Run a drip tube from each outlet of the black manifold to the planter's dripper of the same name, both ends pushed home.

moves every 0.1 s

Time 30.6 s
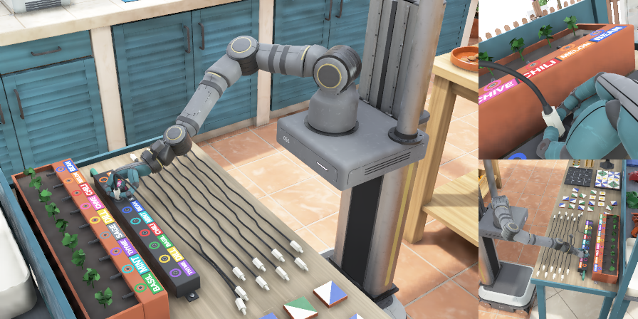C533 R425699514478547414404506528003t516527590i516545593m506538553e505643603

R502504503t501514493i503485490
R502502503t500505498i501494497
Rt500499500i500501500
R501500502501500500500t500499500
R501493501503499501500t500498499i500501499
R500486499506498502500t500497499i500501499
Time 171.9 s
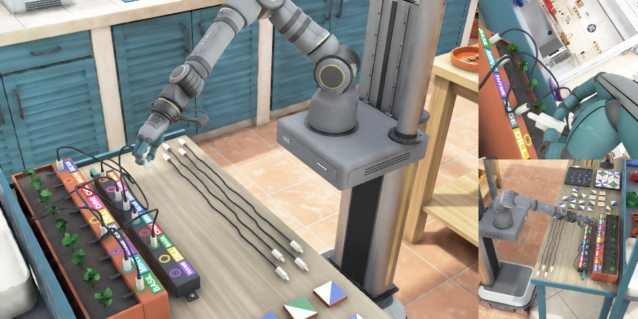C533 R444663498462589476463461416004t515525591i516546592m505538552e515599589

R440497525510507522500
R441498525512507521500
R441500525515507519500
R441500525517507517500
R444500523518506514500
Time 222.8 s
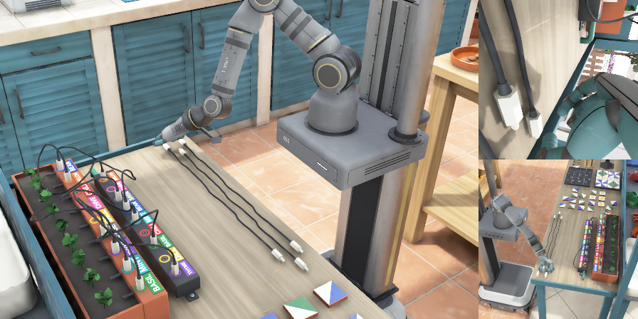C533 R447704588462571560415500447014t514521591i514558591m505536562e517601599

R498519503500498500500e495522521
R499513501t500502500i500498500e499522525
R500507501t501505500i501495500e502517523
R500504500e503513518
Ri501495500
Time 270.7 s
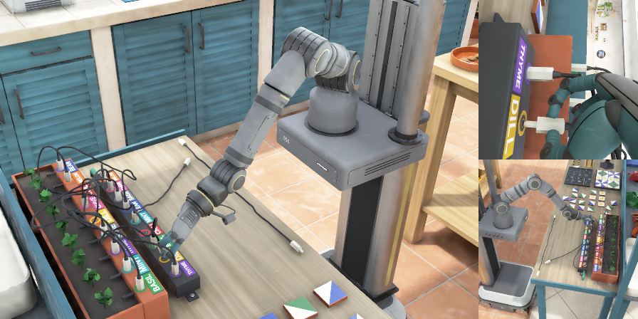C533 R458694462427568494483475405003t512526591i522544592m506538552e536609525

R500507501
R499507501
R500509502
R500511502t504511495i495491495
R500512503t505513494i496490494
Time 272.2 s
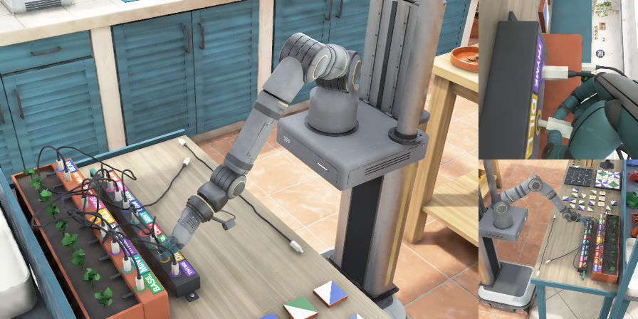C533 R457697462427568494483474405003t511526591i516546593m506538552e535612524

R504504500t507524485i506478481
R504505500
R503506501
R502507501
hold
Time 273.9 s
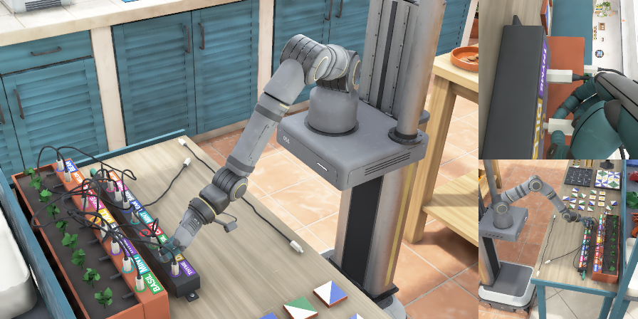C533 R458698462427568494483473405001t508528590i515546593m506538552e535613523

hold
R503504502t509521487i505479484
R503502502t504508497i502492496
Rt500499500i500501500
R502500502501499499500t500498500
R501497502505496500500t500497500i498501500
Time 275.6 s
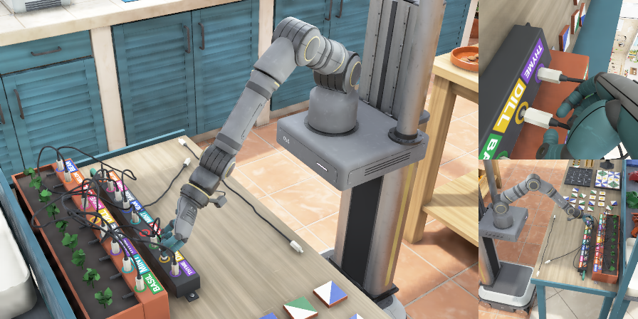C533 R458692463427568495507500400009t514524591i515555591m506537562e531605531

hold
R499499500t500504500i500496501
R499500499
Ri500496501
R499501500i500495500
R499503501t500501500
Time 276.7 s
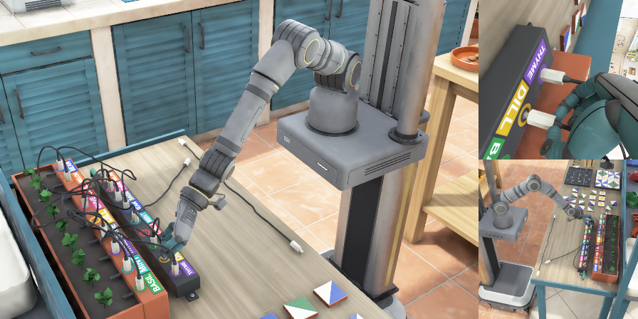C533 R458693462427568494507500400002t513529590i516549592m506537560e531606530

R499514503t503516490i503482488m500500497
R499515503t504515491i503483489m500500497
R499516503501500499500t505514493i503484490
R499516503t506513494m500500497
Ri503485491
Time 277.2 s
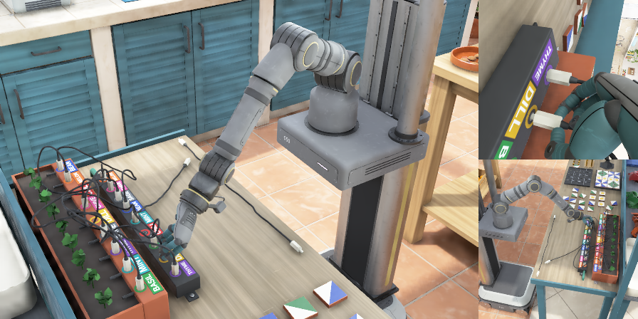C533 R458696462427568494508499400001t510530589i515549592m506537556e530608529

Rm500500498
Ri503485491m500500498
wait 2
R500504502t506514493i504484491m500501499
R500501501
R500500501t505510496i502489494m500500502
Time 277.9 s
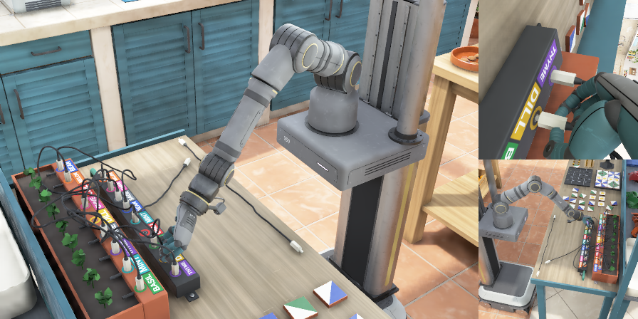C533 R458696462427568494508500400001t511529589i515549592m506538553e530608529

Rt504502499i501498498m500499506
Rt503496501i499505500m500500507
Rt503495501i499506500m500500505
Rt503495501i499506500
Rm499500504
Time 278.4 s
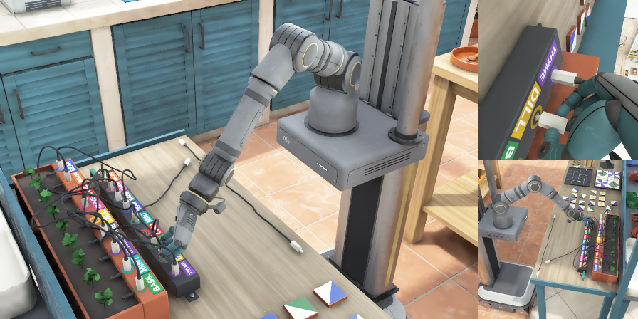C533 R458696462427568495507500400008t514525591i515553592m506537559e530608529

Rt500499500m499500504
R500499499i500503500m499500505
R500496499t499501500
R500491500i500502500m500500504
R500488500
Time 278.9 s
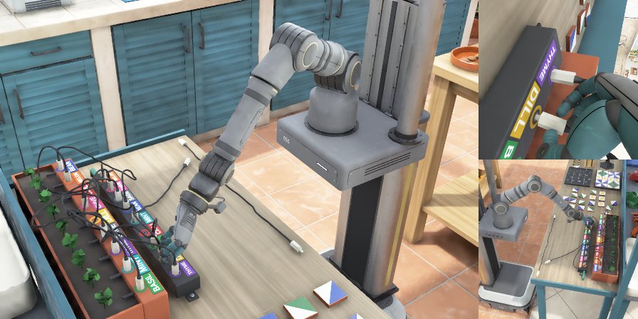C533 R458696462427568495507500400010t514524591i515556592m505536564e530608529

R500486501i499501500
R501489501i499500500
R501493501
Ri500499500m500500499
Ri500499500m500500498
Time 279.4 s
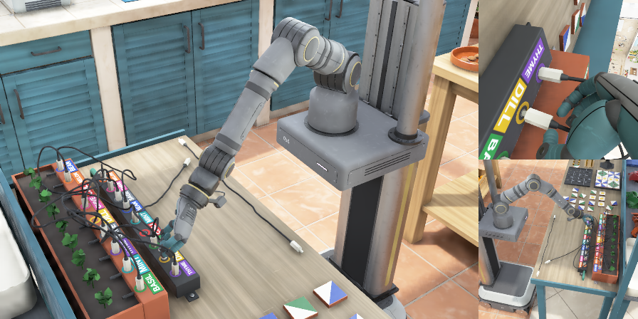C533 R458692462427568495507500400009t514524591i514556592m505536565e531605531

Ri500499500
Ri500499500
Rm500500499
Ri500499500
R499499500t500504500i500495500
R498500500
R497500500i500495500
Ri500496500
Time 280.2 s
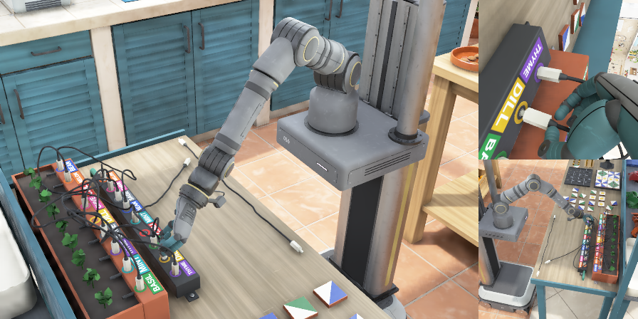C533 R458692462427568495507500400003t514528591i515551592m505536563e530606531

R498502501t500502500
R499503501i500498500
R500505501t501502498i501496498
R501507501t501509494i502489493m500500498
R501509501t502513492i503485491m500500497
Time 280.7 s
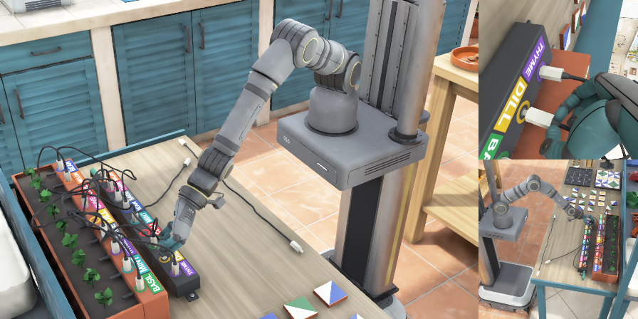C533 R457693462427568494507500400001t514529590i515548592m505536562e530606530

R502511502t502514492
R502513503t503515492i504484490m500500497
R501516503
R500518504i503485491m500500497
R499520504t504514493
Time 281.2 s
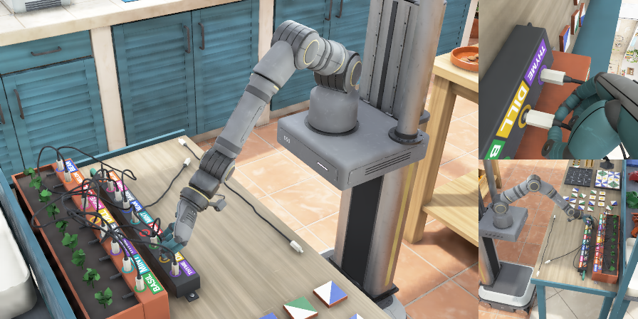C533 R458694462427568493508498400001t512529590i515548591m505537558e530607530

R499521505
R498519504m500500498
Rt504514492i502487494m500500498
Rt505515491i503486493m500500498
hold
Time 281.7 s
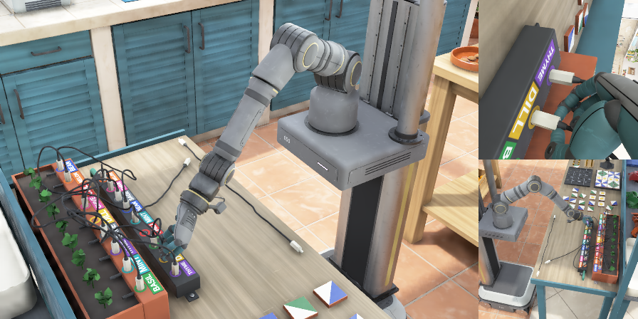C533 R458696462427568494507499400000t509529589i516548591m505537555e530608529

Rt507515493i503484491m500501498
R499511502t507515493
R499506502t507510495i502490494m500500501
R500500501t506500500i500501499m500499506
R505495501t506493501i499509500m500500507
R511489502t506498502i499505501m500501507
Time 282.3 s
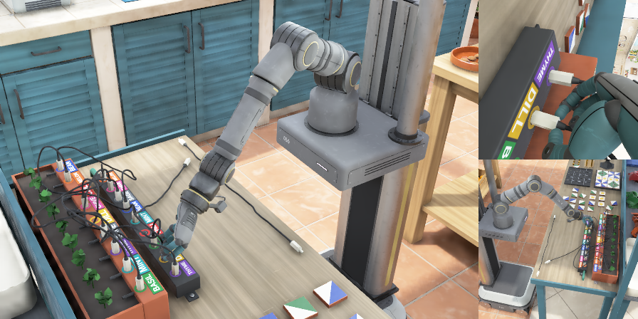C533 R459695462427569495507500400006t512525590i515552591m505537559e530608529

R518478501t505493502i498509501m500500507
R523466501t501489500i497514500m500500504
R527455501499504500500t498485500i496522498m500500501
R526449502500509500500t498484505i497526503m500500499
R524447505500515500500t498488505i499512505
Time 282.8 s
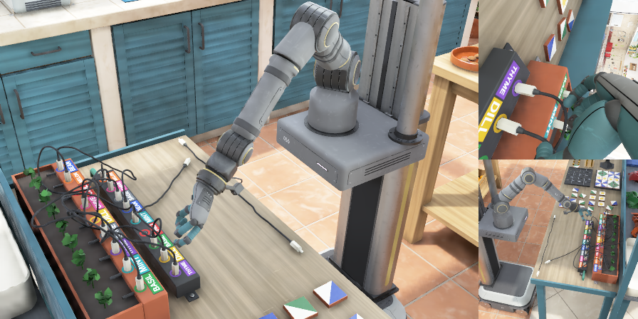C533 R468681463427568499502500400036t514509594i512577593m505537563e541597531

R521446510500519500500t499493504i500502505
R517451522499522500500i501495503
R511459534499524499500t500499501
R504473546499525499500
R498484554499525500500
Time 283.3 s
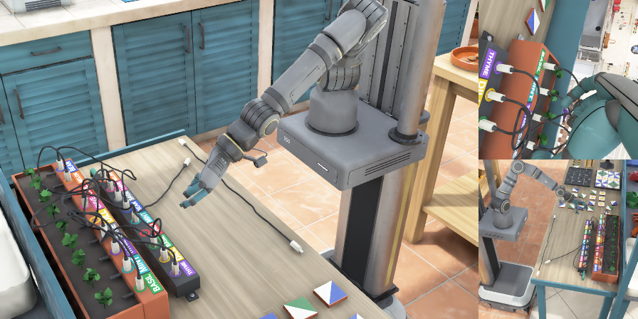C533 R473665475431569520472500404039t513504596i512575597m505537562e565592531

R494493558499525501500
R492498559500525501500
R491501560500525500500
R490503560500525500500
R490503560500526500500
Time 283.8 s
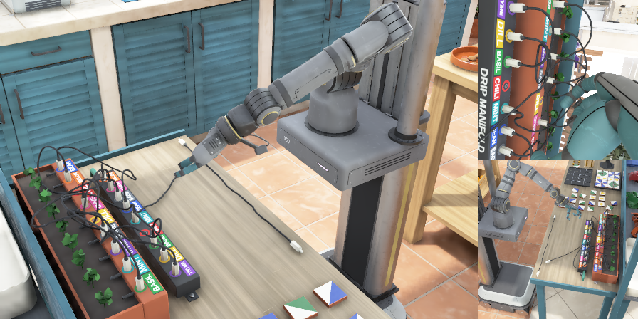C533 R471665499441570541442499419039t513504597i512574597m505537562e578597528

R490504560500526500500
R490503560500525500500
R490504560500525500500
R490504560500525500500
R490504560500525500500
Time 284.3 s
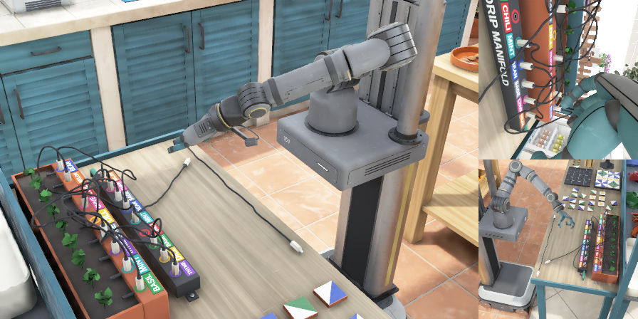C533 R468666524459570559417499444039t513504597i512574597m505537562e581605522

R490504560500524500500
R490506561500524499500
R490511559500524499500e479522483
R490517557500525500500t500502497i500497497e474526482
R491526552500525500500t500508494i501492494e470533481
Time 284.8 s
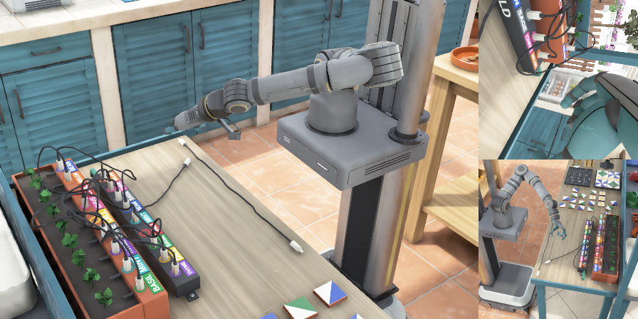C533 R465670548481570569403499475037t513505595i513572596m505537562e574613516

R492535547500525500500t501512495i501489495
R493544539500524499500t501510496i501490497
R493550533500524499500t501508498i501494499
R494550526500523500500t500503500i500495500
R495548521500522500500t500501500i501496500
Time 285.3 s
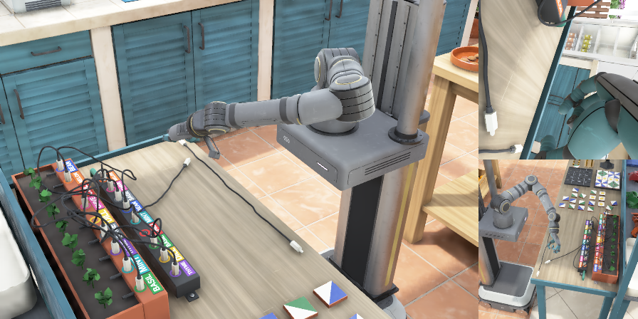C533 R463686561504570571400500505019t514518590i514561591m505537562e560630510

R496540517499520500500i500497500
R497531513499517500500t500502500
R498519508499511500500t500501499i500498499
Rt500507498i501492497m500500498
R499503502500502500500t500501500i500499500m500499500
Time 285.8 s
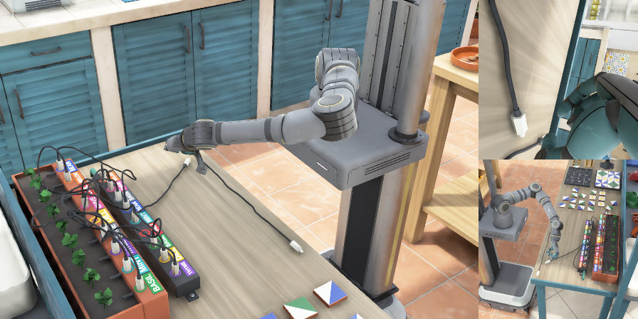C533 R463698566519571568404500527012t514521590i515554590m505537561e552641510

Rt501507498i501494498m500500499
Rt500499501i499504502m500500501
R500500500
R500502501
R500507502i500502500
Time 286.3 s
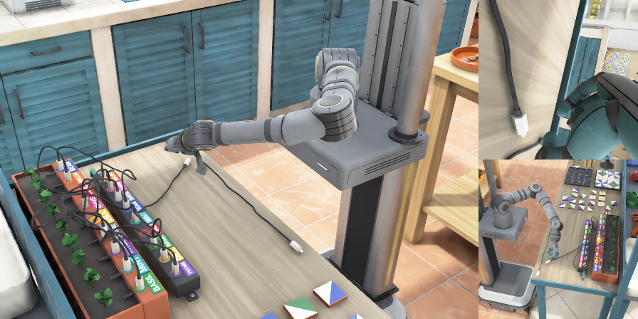C533 R463699566519571568404500527013t514521590i514557592m505536562e552641510

R500513504
R501518506
R501521506
R501522506
R501520505e499513501
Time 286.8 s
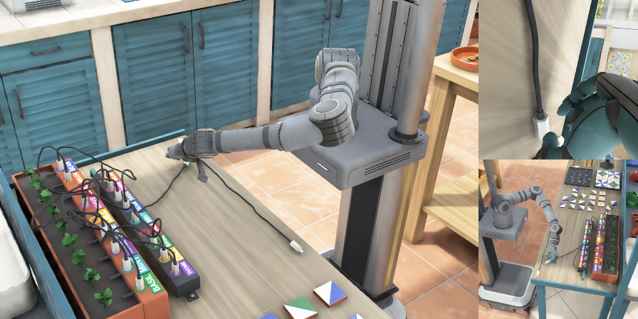C533 R463706568519571568404500527014t514521590i514558591m505536562e551645511

R500515503
R500510502t501505500i500495500
R500506501
hold
Ri501495500
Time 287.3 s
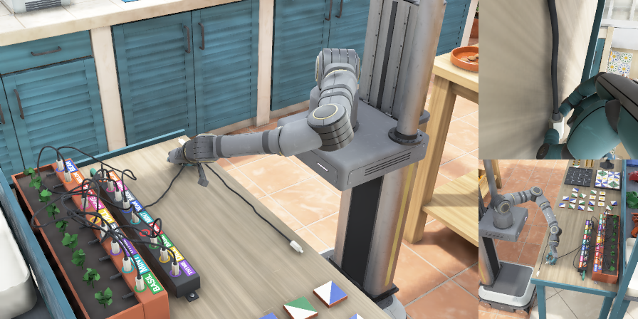C533 R463709569519571568404500527008t514525590i515555591m505536562e551648511

hold
Rt501502500i501495500
Rt501502500i501495500
Rt501503500
R500502500t500500499i500497499
R500498498t501506497i501492496m500500498
R500492496t502512493i503487492m500500497
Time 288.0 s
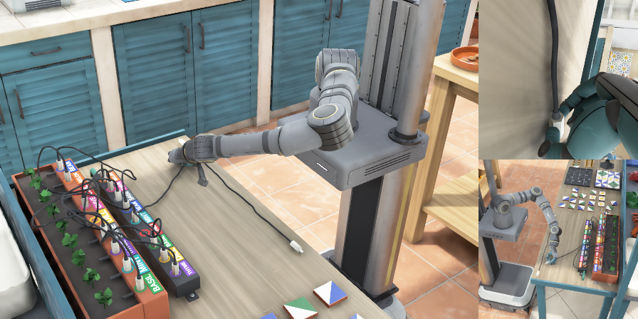C533 R463709568519571568404500527004t514527590i515550591m505536561e551648511

R499481491496499502500t502515492i503486491
R498470488492499505500t501511495i501489495m500500497
R495461484487500509500t501506498i499494498
R493455482485500511500m500500497
R490451481482500513500
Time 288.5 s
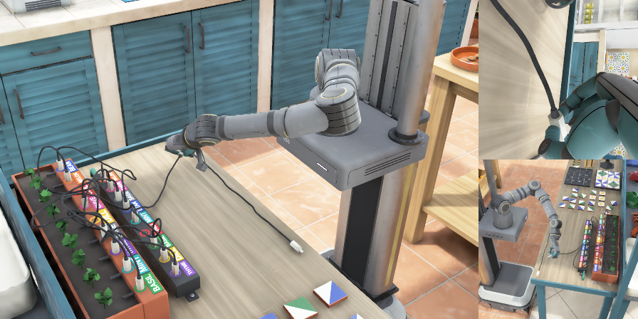C533 R461696562511581558404494527002t515528590i515549591m505536557e554637510

R489450480481499514500m500500497e511456505
R488449481480498514500e511455508
R487450481480498514500
R487451480479498514500m500501498
R486452478479498514500
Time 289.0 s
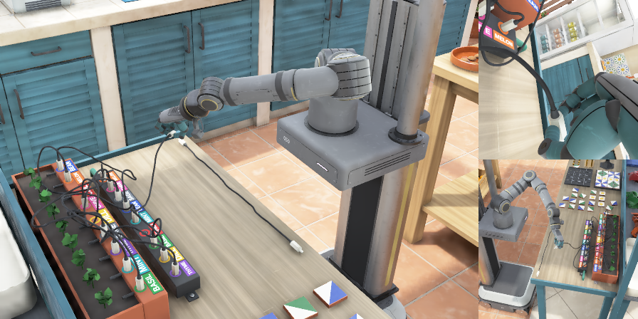C533 R456676553492594533405483528003t515528590i515549591m505537554e558619513

R484456474479497514500
R481462469479496513500
R478472462479496513500
R476482457479496513500
R476491454479495512500t500507497
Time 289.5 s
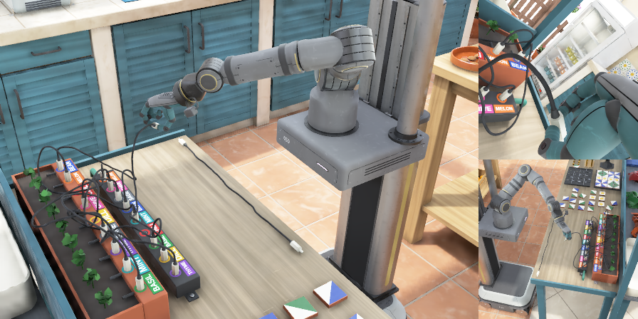C533 R447664538474596504408474529003t515528590i515549591m505537553e559605520

R475496452478494512500t501509496i502491496
R475499451478494511500t501510495i502490494
R475501452478494510500t501512494i502489493
R475500451478494510500t501514493i502487492
R475496450477493510500t501515491i503486491
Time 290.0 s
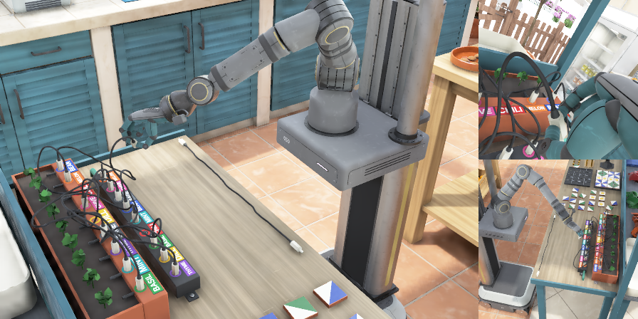C533 R437665518462589474410470531002t515528590i516549591m505537553e548593532

R474492448476492509500t501515492
R474491448475491508500t501516492i503485491
R475494448475490505500
R475498449475490502500
R475502450475491498500
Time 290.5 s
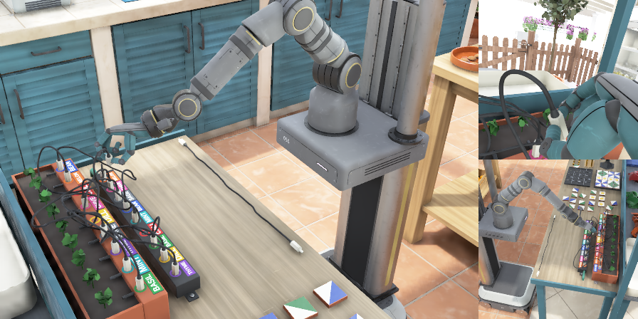C533 R427662496460572443409472530002t515529590i515549592m505537553e530593546

R475509452476491495500
R478521459478493491500
R483533468481494488500
R489541480484496486500
R494543490488498487500t502516491i503484490
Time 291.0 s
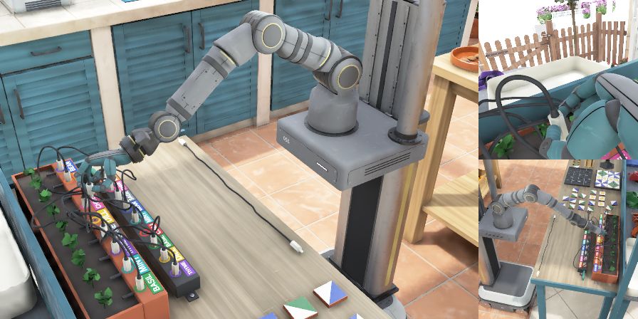C533 R420671481474557422404493527002t514529590i515549592m505537553e513607550

R497538497492499491500
R499530500
R500519501t502514493i502485491
Rt502512494i502487493
R500504501500500499500t502514493i502486491
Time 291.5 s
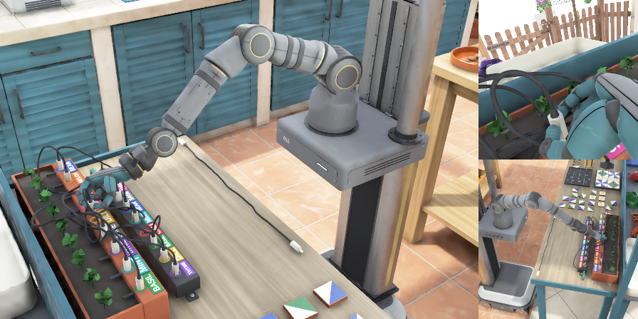C533 R420681480478555419404499526002t515529590i515549592m505537553e508615553

Rt502516492i503484490
Rt502516491i504483489
R500500501
hold
R500502501498500502500t502517491
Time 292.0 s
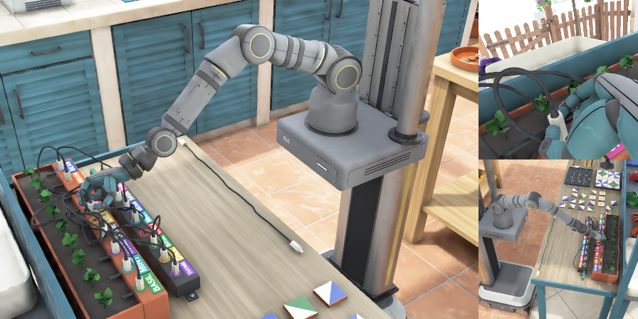C533 R420681480478555419404500526002t515529590i515549592m505537553e508615553

R501506502496500506500
R501509502495500508500
R501509501
R500507501
R500507501
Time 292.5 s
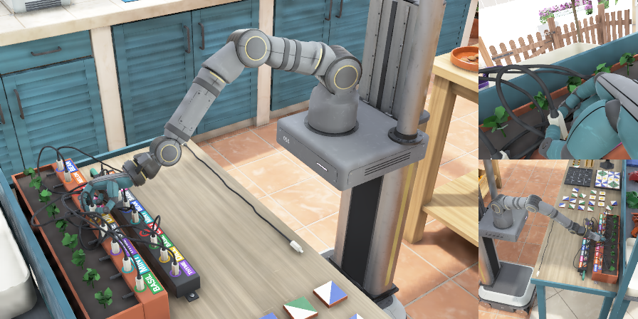C533 R420684480474550417404494526002t515529590i515549592m505537553e506618555

R500506501
R500506501
hold
hold
hold
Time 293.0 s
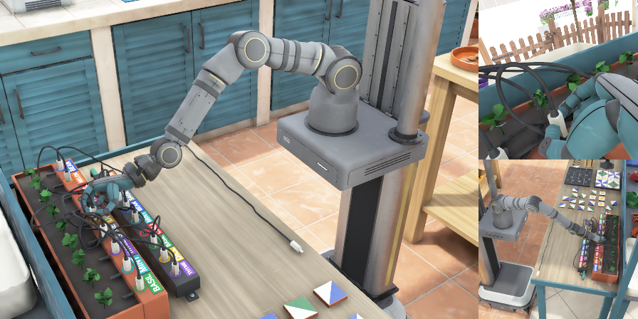C533 R420685481474550417404493527002t515529590i515549592m505537553e505620555

hold
hold
hold
hold
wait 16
R500505500
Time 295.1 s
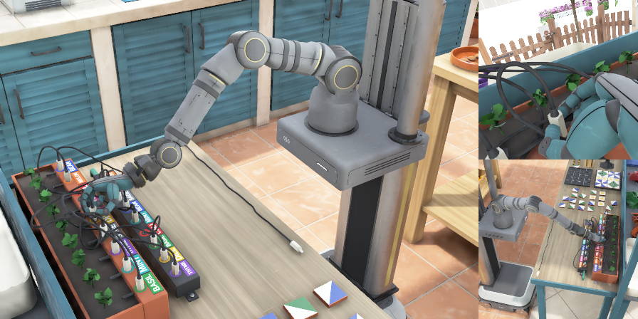C533 R420685481474549417404493527002t515529590i515549592m505537553e505620555

R501507500
R501510500
R502512500
hold
hold
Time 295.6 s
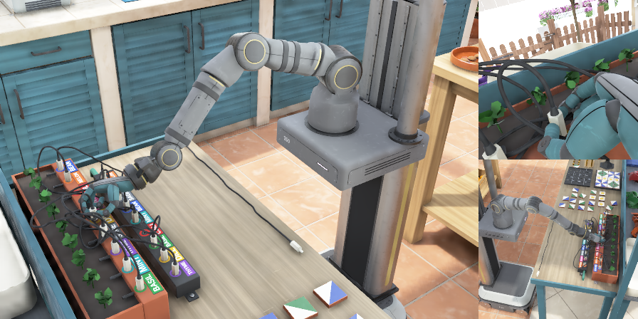C533 R420686481473549417404493527001t516529590i515549592m505537553e505621555

hold
hold
hold
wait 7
R502504499t500516491
R502502499t499510495i502489493m500500502
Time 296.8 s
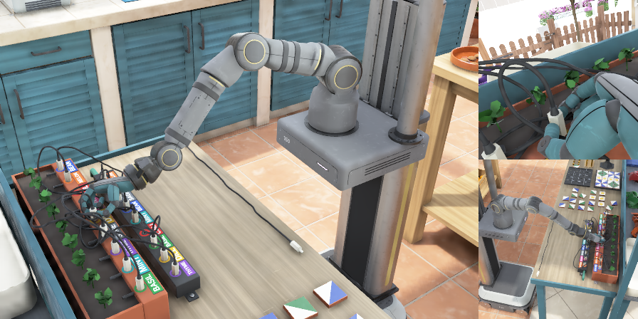C533 R420686481473549417404493527001t516529590i515549592m505537553e505621555

R502501499t499501499i501499498m500500505
R502500499t498495500i499505499m500498507
R500496500502501497500t498495501i499505500m500499507
R499490500503502495500t498495501i499505500m500500507
R498485501504503494500
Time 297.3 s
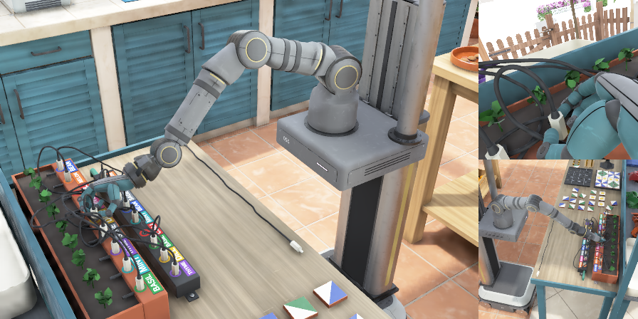C533 R420685480474552419404496528009t514524591i515555591m505536563e506619554

R498484501503503494500t500499500i500503500m500501504
R498487501
R499491501502501497500m500501500
Ri499500500m500500499
Ri500498500m500500498
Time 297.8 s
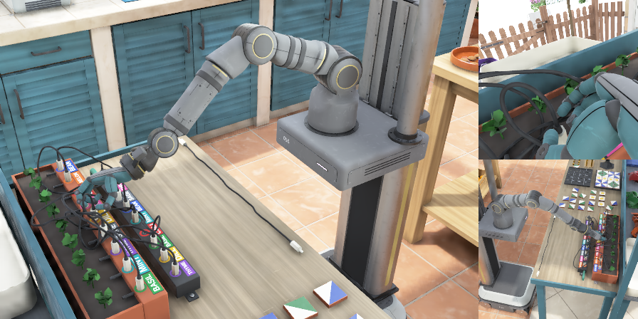C533 R420681481475556421404500530011t514524590i514557591m505537564e509614551

hold
Rm499500498
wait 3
Rt500504500i500495500
R500501501m501500501
hold
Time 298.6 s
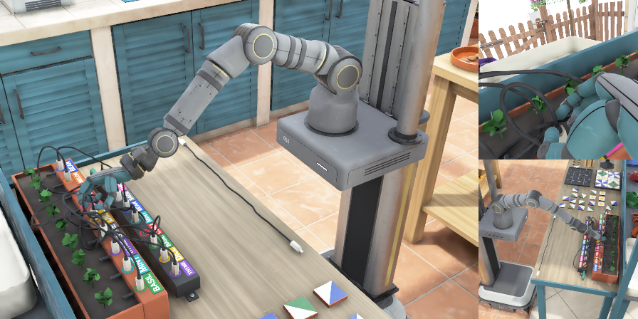C533 R420681481475556421404500530005t514527591i515551592m505536562e509614551

R500502501t500502500i500496500
R500503501t500502500i500497500
R500504501
R500506500t500503500i500499500
R500508499t500502498i501496498m500500499
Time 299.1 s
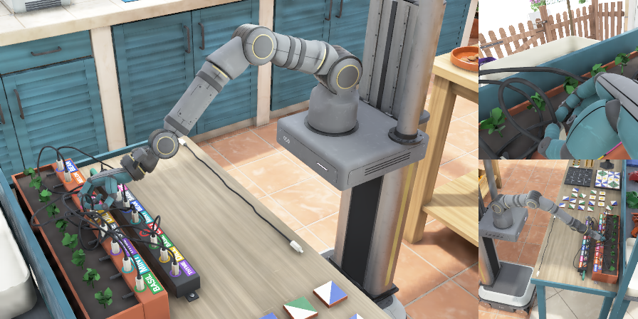C533 R420682481475556421404500530000t516530590i515549592m506537563e509615551

R499510499t500510495i502488494m500500498
R499512499t501516491i504482488m500500497
R500513499t500516491m500500497
R501515499500500499500t498514492i500484489m500500497
R502517498t499508497i502489493m500500497
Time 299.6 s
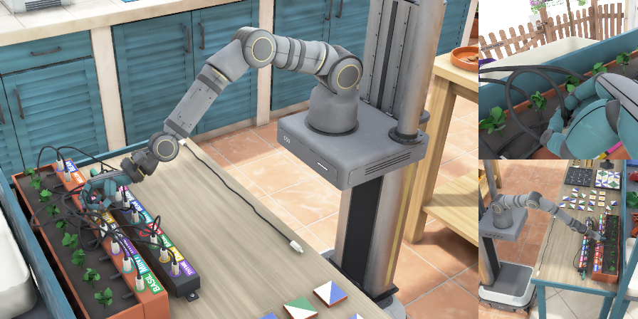C533 R419683480474555421405499530000t518536586i517542588m506537558e508616551

R501519499t499504500i501494498
Rt498502501i500496500m500500497
Rt498500502i500498501
Rt498499502i500499501m500500497
Rt498498503i500500502
Rt497498503i499501502m500501499
